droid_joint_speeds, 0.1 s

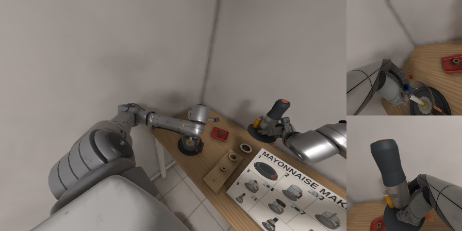R joints 65 37 -56 98 -149 62 -67, 711 52 289, 26 67 -69, 93 -36 1, 37, tips 14 23 134, 26 75 135, 7 77 135, -11 47 60. L joints 31 59 -47 128 23 -109 106, 563 358 189, 3 5 -100, -65 -76 -6, 16, tips 16 -33 134, 25 -66 135, 6 -65 134, -11 -46 60. Torso joints 867. Base. Camera 124 64 723, 51 56 -66, 73 -68 -1

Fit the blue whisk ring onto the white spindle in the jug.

[0.00, -0.01, -0.01, -0.07, 0.02, -0.05, -0.03, 0.78, 0.000, 0.000, 0.000, 0.000, 0.000, 0.000, 0.000, 0.000, 0.000, 0.000, 0.000, 0.000, 0.02, -0.02, -0.01, -0.06, 0.01, 0.02, -0.02, 0.99, 0.000, 0.000, 0.000, 0.000, 0.000, 0.000, 0.000, 0.000, 0.000, 0.000, 0.000, 0.000, 0.000, 0.000, 0.000, 0.00]
